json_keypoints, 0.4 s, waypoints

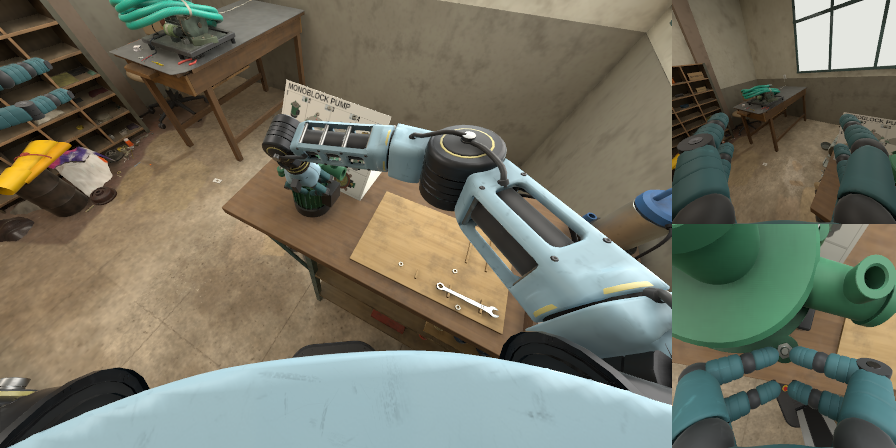R 552 31 187, 26 -17 -95, -34 -94 7, 8, tips 19 -12 109, 19 13 110, -19 11 108, -19 -11 108. L 477 427 527, 100 4 -7, 3 -99 -14, 112, tips 19 66 131, 19 -66 131, -19 -66 131, -19 66 131. Base. Camera 123 -3 674, 53 -4 -84, -8 -100 0
{"right": {"points": [521.3, 51.0, 301.6, 557.2, 44.3, 186.4, 547.5, 17.8, 188.4], "thumb": [18.6, -12.0, 109.0], "index": [18.6, 12.5, 109.6], "middle": [-18.6, 10.9, 108.0], "ring": [-18.6, -11.2, 108.4]}, "left": {"points": [357.4, 421.7, 535.8, 479.0, 361.4, 518.1, 474.9, 491.8, 536.3], "thumb": [18.6, 66.1, 131.0], "index": [18.6, -66.1, 131.0], "middle": [-18.6, -66.1, 131.0], "ring": [-18.6, 66.1, 131.0]}, "base": [0.0, 0.0, 0.000]}

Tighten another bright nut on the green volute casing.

{"right": {"points": [521.8, 35.3, 303.5, 547.1, 28.2, 185.5, 558.4, 3.3, 192.9], "thumb": [18.6, -11.3, 108.2], "index": [18.6, 13.0, 109.6], "middle": [-18.6, 10.8, 107.9], "ring": [-18.6, -12.0, 108.4]}, "left": {"points": [357.5, 420.6, 536.2, 479.1, 360.3, 518.4, 475.1, 490.7, 536.7], "index": [18.6, -66.2, 131.0], "middle": [-18.6, -66.2, 131.0]}, "base": [0.0, -0.1, -0.001]}
